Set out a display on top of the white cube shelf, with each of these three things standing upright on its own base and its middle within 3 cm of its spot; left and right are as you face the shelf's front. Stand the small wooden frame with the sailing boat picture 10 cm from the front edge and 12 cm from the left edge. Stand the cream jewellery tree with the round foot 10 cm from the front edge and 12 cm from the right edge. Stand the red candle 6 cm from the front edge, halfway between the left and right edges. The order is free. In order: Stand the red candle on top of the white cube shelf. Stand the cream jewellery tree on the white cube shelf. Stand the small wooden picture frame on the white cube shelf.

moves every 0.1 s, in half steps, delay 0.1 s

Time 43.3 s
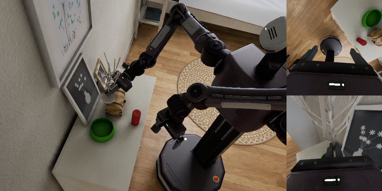C553 R490738426431523432430500571008e582672511 L554709353500600500447500585110e629610334

R559510596500492500500
R560516595500494500500
R562522593500494500500
R563528591500494500500e541488506
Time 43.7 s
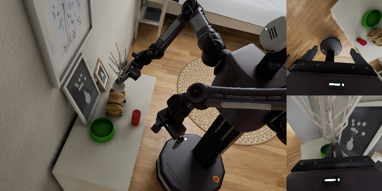C553 R502742447434523429427500568008e595667515 L554709353500600500447500585110e629610334

R561538585500496500500
R559542577500496500500
R550540557502496499500
R535534535500496500500
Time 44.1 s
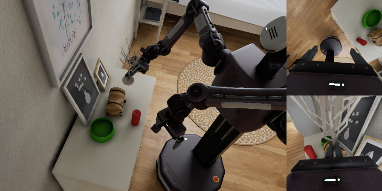C553 R514750462436524427425500566008e599667516 L554709353500600500447500585110e629610334

R527530526e505526501
R524528530503498501500e557540506
R530536536e615570502
R542552536500498500500e622600486
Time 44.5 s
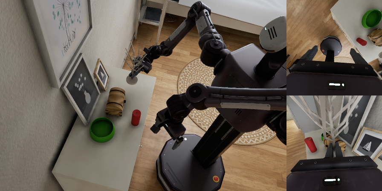C553 R519757469438524426423499564008e604672516 L553709353501600500447500585110e629610334

R545564534499496498500e585600475
R538564529499496498500e547588473
R528562520e524572474
R523556515502498499500e509562476
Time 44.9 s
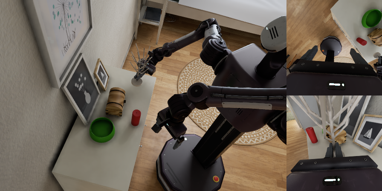C553 R528771476439523424422500563008e625693512 L554709353500600500447500585110e629610334

R520548511e499554479
R516538507502498499500e493542483
R511530503e487536487
R505522501e487528489
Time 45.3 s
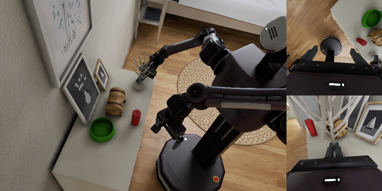C553 R531782478440524424421500562008e626705507 L554709353500600500447500585110e629610334

R503514501e490518494
Re493508500
hold
hold
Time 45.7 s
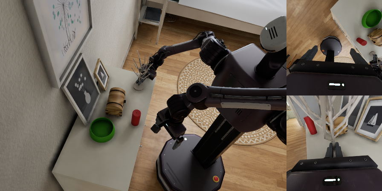C553 R531784478440524424421500562008e625709505 L554709353500600500447500585110e629610334

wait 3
R503498498
R502498496
hold
R502498499
hold
